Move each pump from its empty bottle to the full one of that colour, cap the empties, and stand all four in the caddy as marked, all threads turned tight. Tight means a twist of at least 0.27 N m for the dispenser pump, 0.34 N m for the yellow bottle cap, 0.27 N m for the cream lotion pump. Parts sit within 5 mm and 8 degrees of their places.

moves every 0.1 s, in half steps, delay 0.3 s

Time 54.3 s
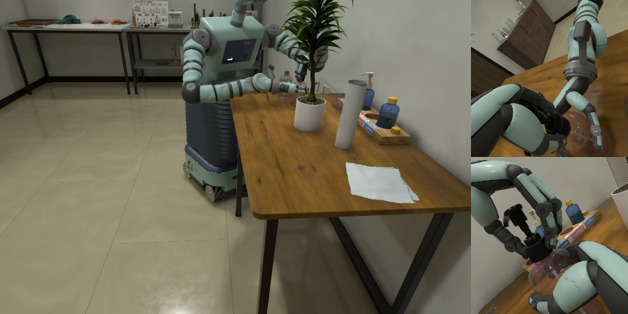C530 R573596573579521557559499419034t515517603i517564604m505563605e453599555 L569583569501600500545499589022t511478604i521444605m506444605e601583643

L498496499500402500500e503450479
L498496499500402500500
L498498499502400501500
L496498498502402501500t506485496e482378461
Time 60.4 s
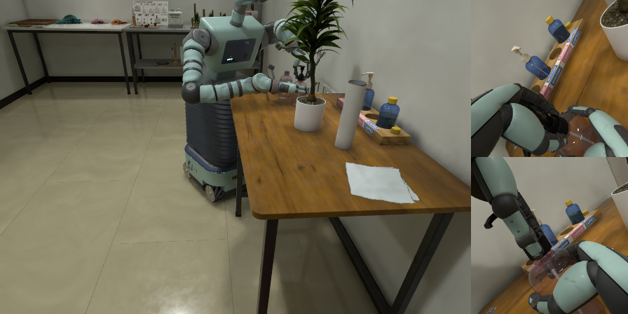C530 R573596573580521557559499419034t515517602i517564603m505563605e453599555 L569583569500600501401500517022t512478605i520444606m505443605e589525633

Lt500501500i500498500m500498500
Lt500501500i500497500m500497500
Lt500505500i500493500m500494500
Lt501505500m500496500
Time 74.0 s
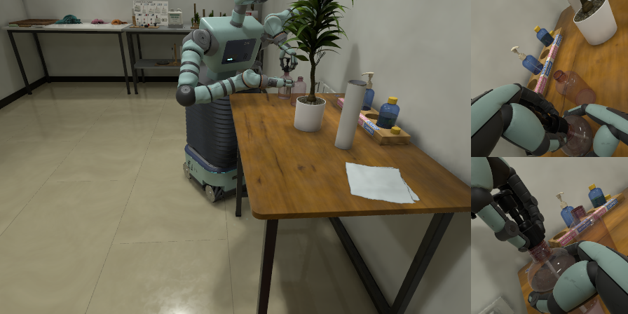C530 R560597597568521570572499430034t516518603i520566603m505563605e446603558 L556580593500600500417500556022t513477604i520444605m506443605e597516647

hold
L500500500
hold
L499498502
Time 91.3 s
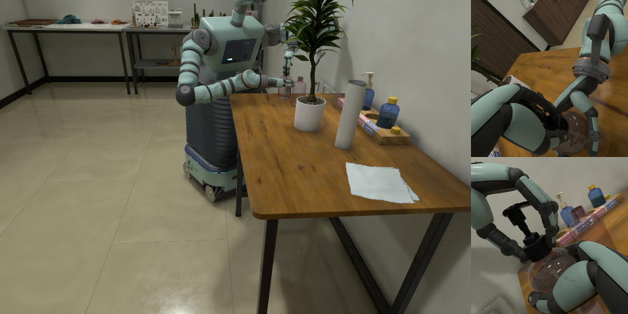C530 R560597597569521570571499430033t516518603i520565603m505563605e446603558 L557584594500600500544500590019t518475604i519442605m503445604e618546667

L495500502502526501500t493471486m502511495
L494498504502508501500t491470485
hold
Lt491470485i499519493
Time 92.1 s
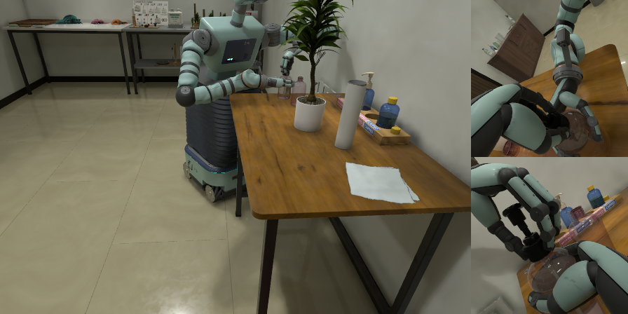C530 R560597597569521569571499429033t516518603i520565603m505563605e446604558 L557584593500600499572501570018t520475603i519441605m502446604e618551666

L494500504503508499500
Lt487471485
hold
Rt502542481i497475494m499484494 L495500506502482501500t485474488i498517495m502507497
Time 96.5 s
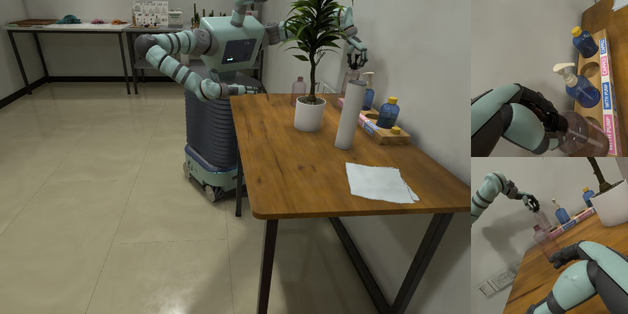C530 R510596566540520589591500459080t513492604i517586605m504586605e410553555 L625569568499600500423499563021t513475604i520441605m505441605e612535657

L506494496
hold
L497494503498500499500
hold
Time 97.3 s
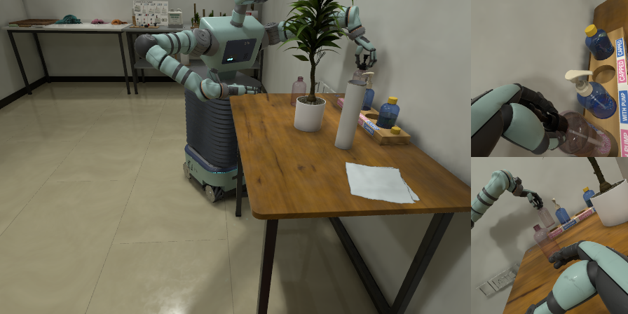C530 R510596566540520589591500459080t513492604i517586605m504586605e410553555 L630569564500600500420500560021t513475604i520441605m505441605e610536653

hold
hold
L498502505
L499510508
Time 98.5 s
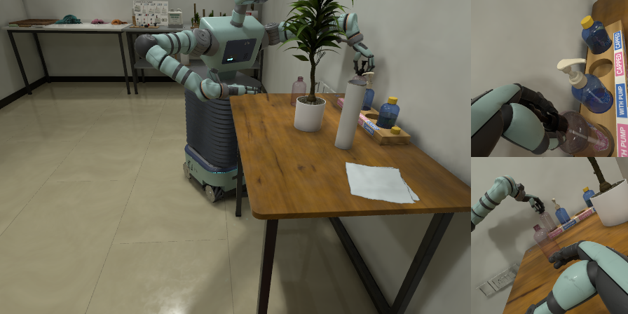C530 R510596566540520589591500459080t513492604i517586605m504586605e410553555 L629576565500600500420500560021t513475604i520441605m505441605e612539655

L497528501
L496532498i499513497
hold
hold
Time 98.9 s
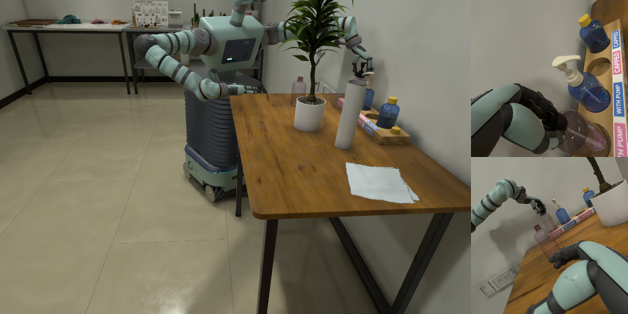C530 R510596566541520589591500459080t513492604i517586605m504586605e410553555 L629578565501600499420501560020t514473603i520439605m505442604e612540655

L503520508
hold
L503518508
L502504505
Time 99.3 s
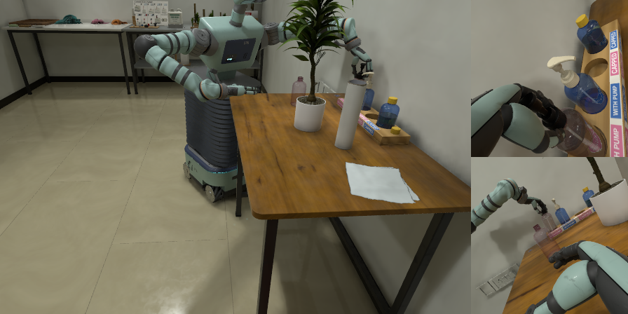C530 R510596566540520589591500459080t513492604i517586605m504586605e410553555 L628579564501600499420502560020t514472603i522438605m505442604e612541654

L502486505
L500472504
L497458503
L495452502t503482493i497513497m500507497
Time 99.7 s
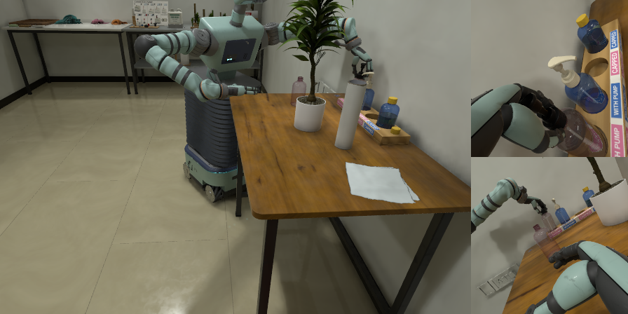C530 R510596566540520589591500459080t513492604i517586605m504586605e410553555 L629578564500600500420500560020t514472603i522438605m505442605e611540654

L495456502
L497472501
hold
hold
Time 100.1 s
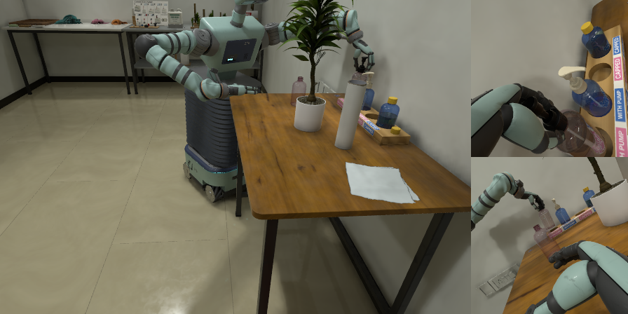C530 R510596566540520589591500459080t513492604i517586605m504586605e410553555 L628570564500600500420500560020t513473604i521439605m505442605e610537653

hold
hold
hold
L498496504
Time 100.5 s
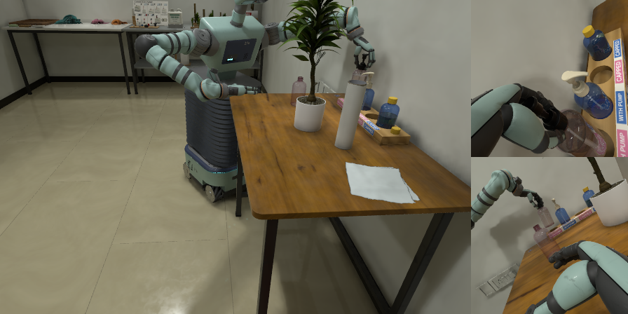C530 R510596566540520589591500459080t513492604i517586605m504586605e410553555 L628569564500600500420500560020t513473604i521439605m505442604e610536653

L498496505
hold
hold
hold
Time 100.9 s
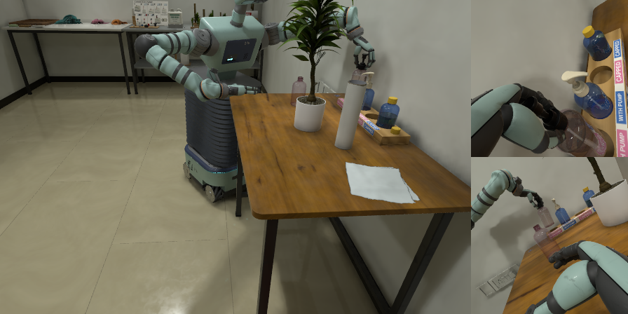C530 R510596566540520589591500459080t513492604i517586605m504586605e410553555 L628569564500600500420500560020t513473604i521439605m505442604e610536653

hold
hold
hold
hold
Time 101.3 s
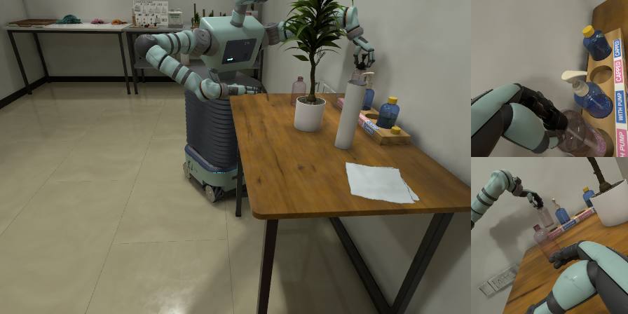C530 R510596566540520589591500459080t513492604i517586605m504586605e410553555 L628569564500600500420500560020t513473604i521439605m505442604e610536653

hold
L499506502
L500518500
L501524498
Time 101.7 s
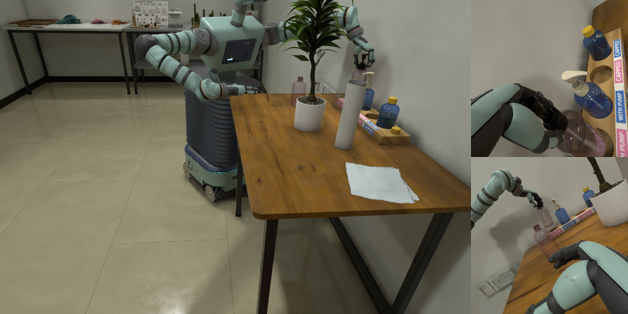C530 R510596566540520589591500459080t513492604i517586605m504586605e410553555 L628569564500600500420500560020t513473604i521439605m505442604e610536653

L500524500
L497524501
L498524504
L498522504
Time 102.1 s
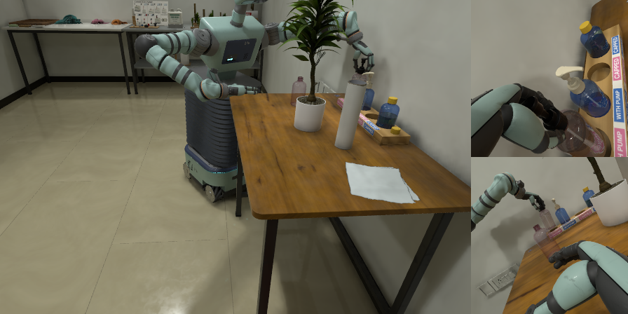C530 R510596566540520589591500459080t513492604i517586605m504586605e410553555 L628575563500600500420500560020t513473604i521439605m505442604e611539653

L498518504
L501512507
L503506512
L504504515
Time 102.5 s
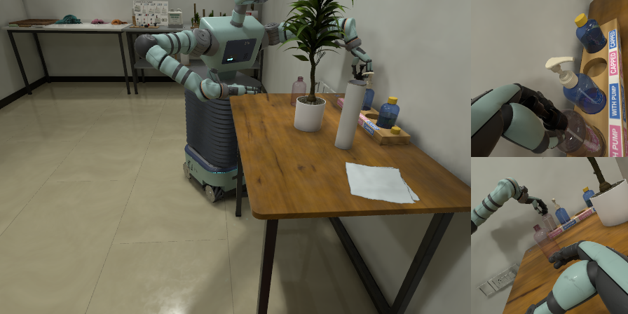C530 R510596566540520589591500459080t513492604i517586605m504586605e410553555 L628580563500600500420500560020t513473604i521439605m505442604e611542653

L502502514
L500500509t504482493i498512498
hold
hold
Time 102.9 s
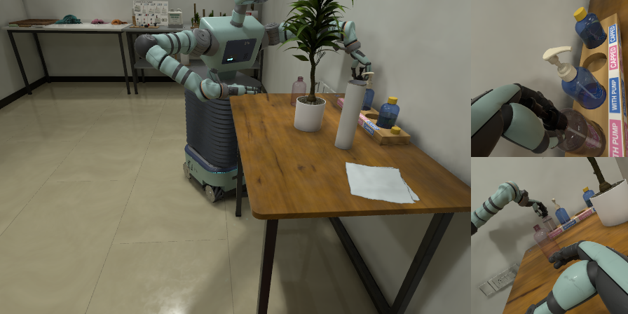C530 R510596566540520589591500459080t513492604i517586605m504586605e410553555 L629582565500600500420500560020t513473604i521439605m505442604e613542655

hold
L498496504500502500500t501486495i499510498m500505498
L500496504500504500500t500495499i500504500m500502500
L500496504500506500500t500501500i500499500m500499500
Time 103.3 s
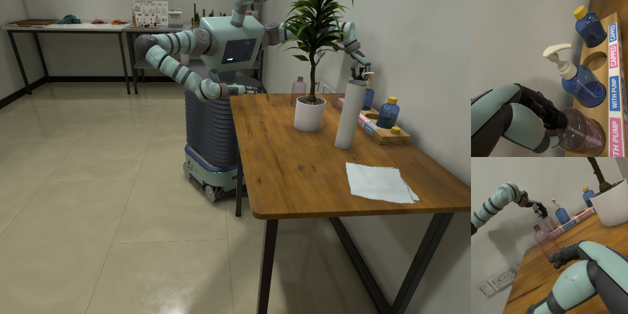C530 R510596566540520589591500459080t513492604i517586605m504586605e410553555 L629583566500600500420500560020t515473604i521438606m505443604e613543656

L499496502500512500500t500501500m500499500
L499498502500534500500t500501500i499498500m500498500
L499492502500552500500t500502500i500498500m500497500
L500470504500536500500t500508500i500495500m500494500
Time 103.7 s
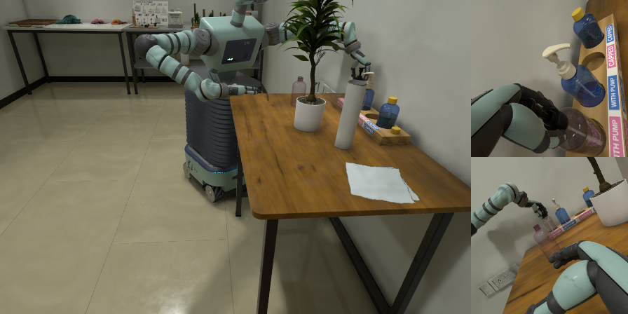C530 R510596566540520589591500459080t513492604i517586605m504586605e410553555 L629583566500600500423500564023t515475604i521437606m505441605e613543657

L500446504500512500500t499514500i500491499m500488500
L495424502t498514500i499492499m500489500e489466491
L489412506499502502500i499497499m500494500
L458428521500510500500i499501500m500499500
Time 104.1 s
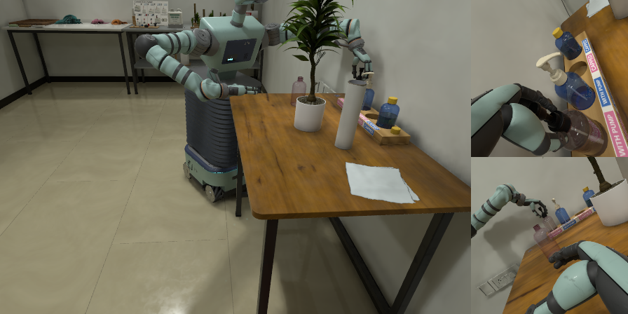C530 R510596566540520589591500459080t513492604i517586605m504586605e410553555 L629577566501600500442500581037t514482604i521431606m505434605e615543660

L425452535500518500500i500502500m500501500
L411466542500520500500
L406470544502522501500
L404472543501524503500
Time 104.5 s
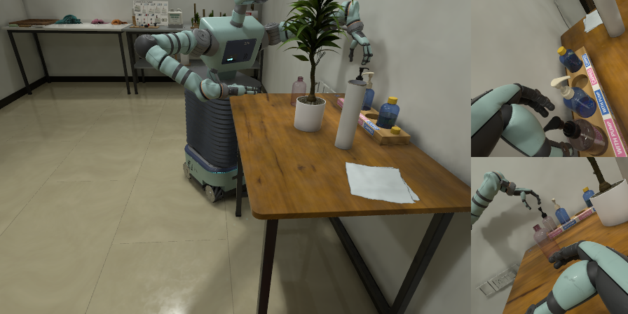C530 R510596566540520589591500459080t513492604i517586605m504586605e410553555 L620562570500600500448501586050t513491604i520429605m505429605e614535663

L404474543501526503500
L407476542502524501500
L411476542502522501500
L418476538501520503500
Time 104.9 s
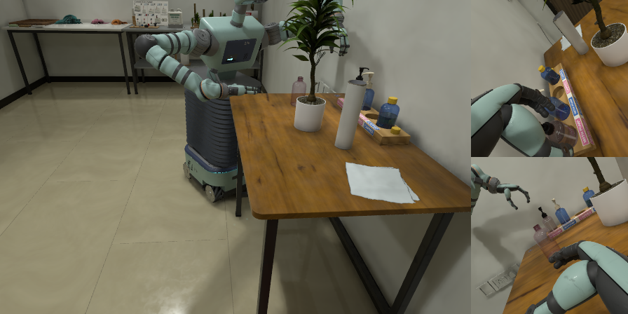C530 R510596566540520589591500459080t513492604i517586605m504586605e410553555 L599556579501600499465501594050t513491604i520429605m505429605e615531669

L426478533501518503500
L438482527501516503500
L447484525501514503500
L457488522502512501500
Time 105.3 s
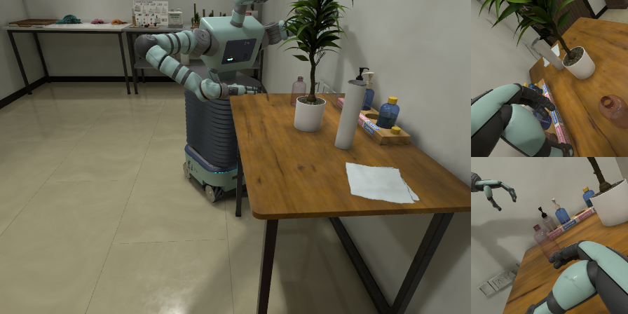C530 R510596566540520589591500459080t513492604i517586605m504586605e410553555 L581552587501600499479501598050t513491604i520429605m505429605e614527671

L466490518502508501500
L481492509
L494496504499502502500
hold
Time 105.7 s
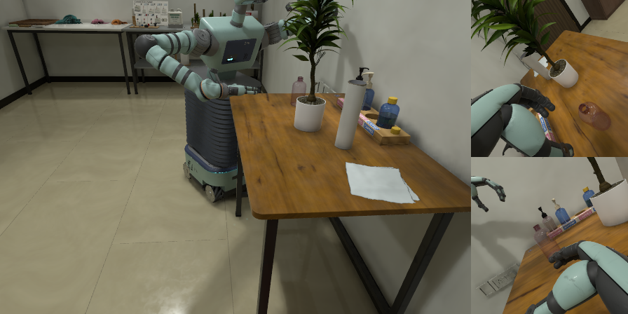C530 R510596566540520589591500459080t513492604i517586605m504586605e410553555 L571549591501600500488500599050t513491604i520429605m505429605e613525671

L501498503500500500500
hold
B501502493
B503506481
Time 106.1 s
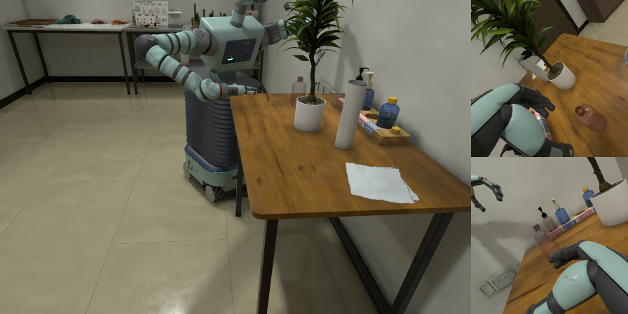C530 R510596566540520589591500459080t513492604i517586605m504586605e410553555 L570549591500600500489500599050t513491604i520429605m505429605e613525671

B504510469
L503498503 B506514458
B508517448
B509519439
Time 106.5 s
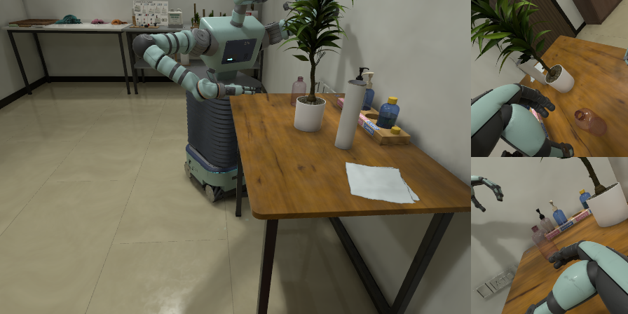C530 R506596565545520587589500454080t513492604i517586605m504586605e406553559 L568549586500600500494500600050t513491604i520429605m505429605e615525664

B509521432
B510522428
B511522427
B511522427
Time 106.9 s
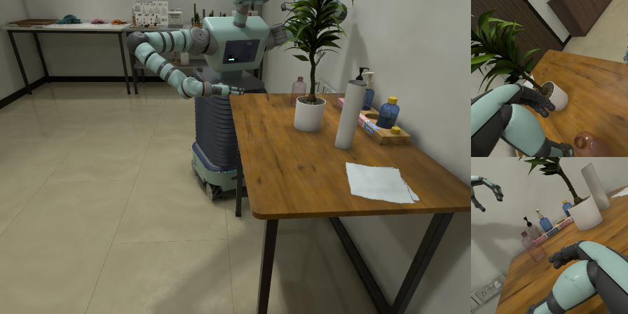C530 R493596563561520577579500438080t513492604i517586605m504586605e393553576 L558549573500600500513500599050t513491604i520429605m505429605e618525641

B510522430
B509520436
B508518444
B507515453
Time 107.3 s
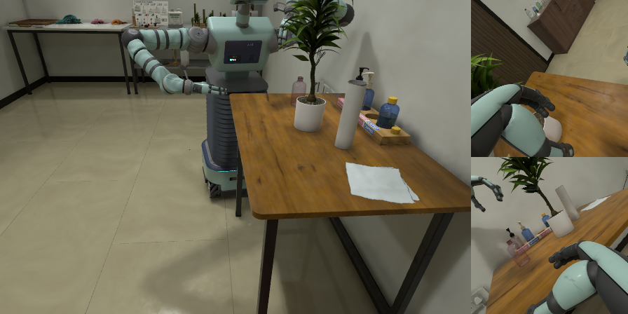C530 R477596564576520562563500422080t513492604i517586605m504586605e382553599 L542549559500600500534500594050t513491604i520429605m505429605e616525612

B505511464
B503507476
B502503489
hold
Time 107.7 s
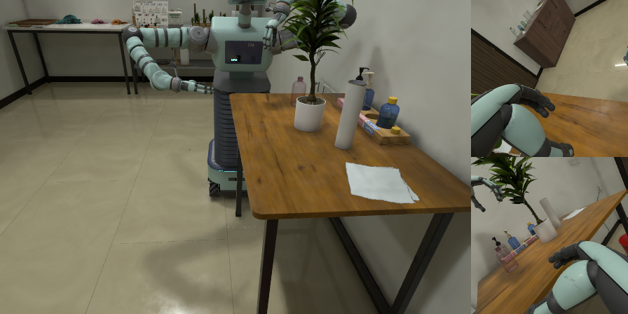C530 R467596566584520550551500414080t513492604i517586605m504586605e378553615 L530549552500600500548500588050t513491604i520429605m505429605e611524593

hold
hold
L526498511500484500500
L549496522500466500500
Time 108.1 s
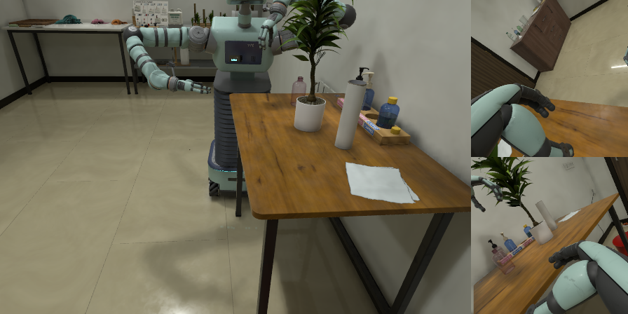C530 R465596567585520548549500413080t513492604i517586605m504586605e378553617 L528549551500600500550500587050t513491604i520429605m505429605e610524591

L562476532500452500500
L567454536500442500500
L570436535500440500500
L570424529501444498500
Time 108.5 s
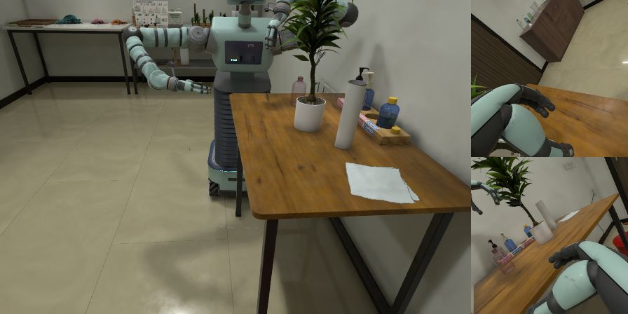C530 R465596567585520548549500413080t513492604i517586605m504586605e378553617 L537547555500600500528500596050t513491604i520429605m505429605e614521597

L574422520501452498500
L578422513501458498500
L580426503501464498500
L583428495501472498500
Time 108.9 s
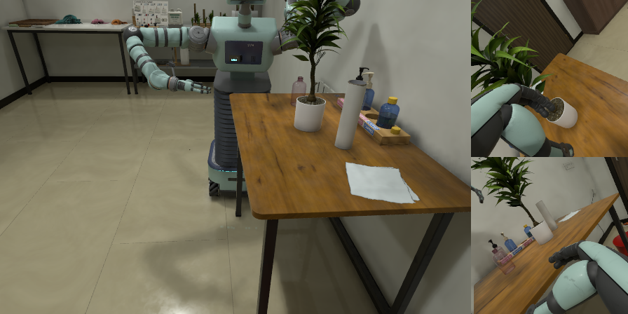C530 R465596567585520548549500413080t513492604i517586605m504586605e378553617 L553533561499600500487500599050t513491604i520429605m505429605e617512609

L586434488501478498500
L587438482499482497500
L589442476499484497500
L591446473499486497500
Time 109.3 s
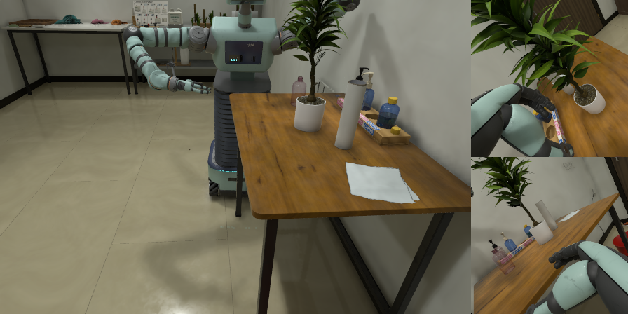C530 R465596567585520548549500413080t513492604i517586605m504586605e378553617 L571517560499600500465499594050t513491604i520429605m505429605e620509616

L591452468498490499500
L591456464498492499500
L593464458499494497500
L593470454499494497500
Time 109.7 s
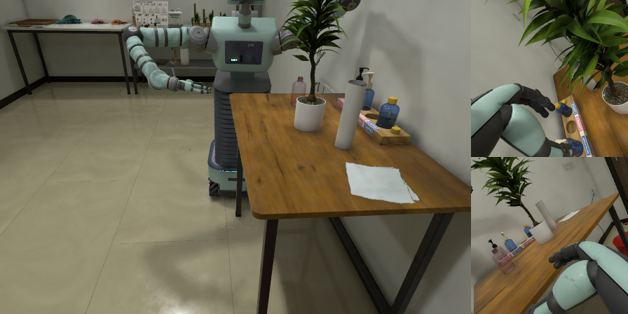C530 R465596567585520548549500413080t513492604i517586605m504586605e378553617 L591506553499600500456499590050t513491604i520429605m505429605e620509617

L591482449
L586494444497496497500
L580512439
L571530435499498497500
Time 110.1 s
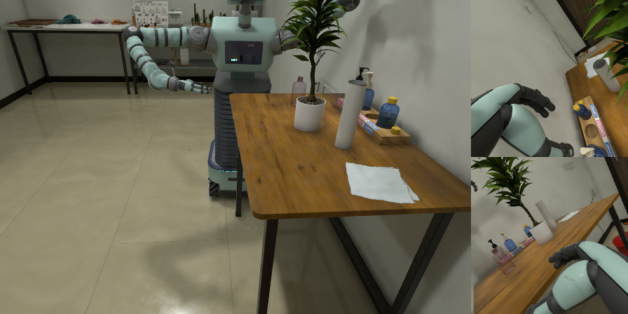C530 R465596567585520548549500413080t513492604i517586605m504586605e378553617 L611500542499600501452499588050t513491604i520429605m505429605e617510611

L558550434
L545566434
L531576440
L523584444496498498500
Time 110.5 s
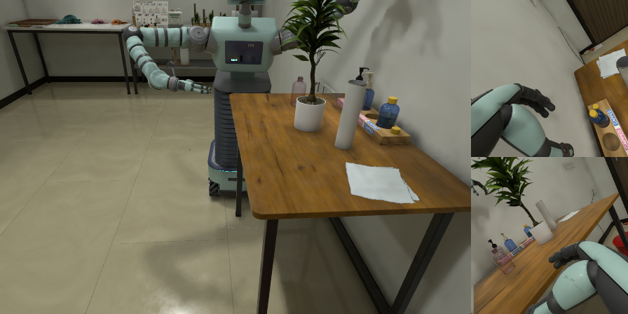C530 R465596567585520548549500413080t513492604i517586605m504586605e378553617 L627507528499600501451499587050t513491604i520429605m505429605e612513602

L514590449
L508592453
L506594457
L505596460
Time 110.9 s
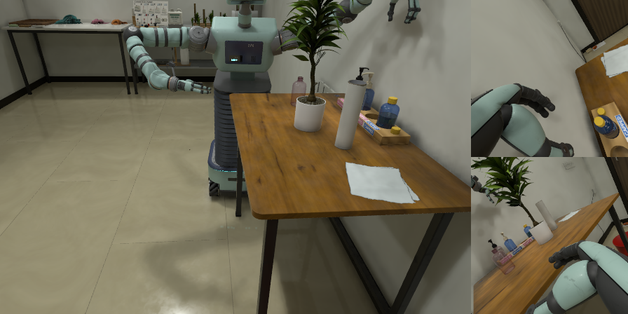C530 R465596567585520548549500413080t513492604i517586605m504586605e378553617 L632526514500600500450500586050t513491604i520429605m505429605e614522597

L504594467500500500500
L506592472
L506584476
L506572481
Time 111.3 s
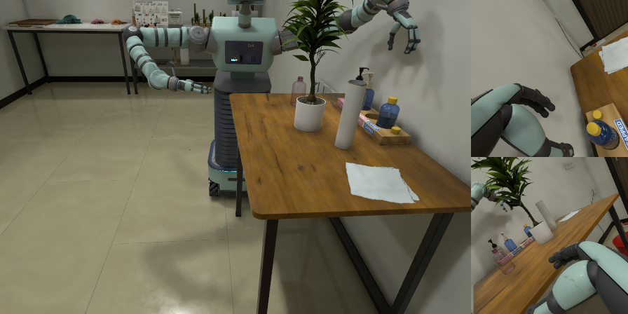C530 R465596567585520548549500413080t513492604i517586605m504586605e378553617 L634547505500600500450500586050t513491604i520429605m505429605e617531594

L506562487
L507554490
L507544494
L506532496
